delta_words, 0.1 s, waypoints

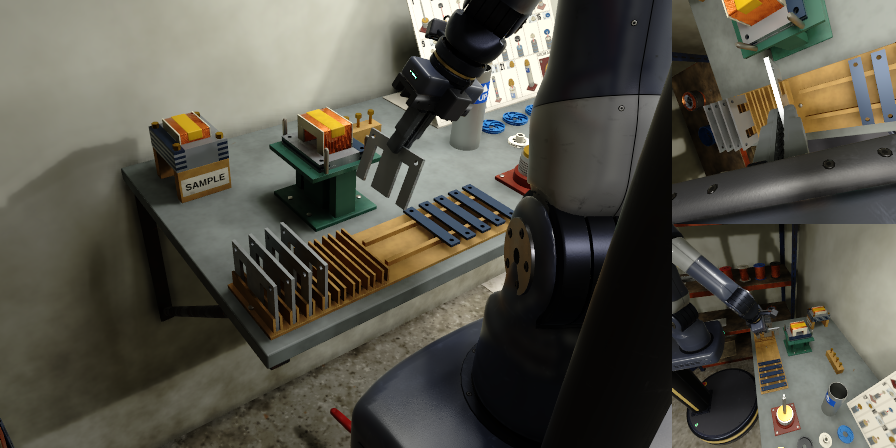R 94 393 756, -46 89 8, 77 35 52, 5. Base. Camera 566, 1 58 82, 100 -1 0

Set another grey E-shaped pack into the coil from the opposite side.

R right 42 up 11 away 53 tipnear 7 tipleft 11 close 4 B500500500
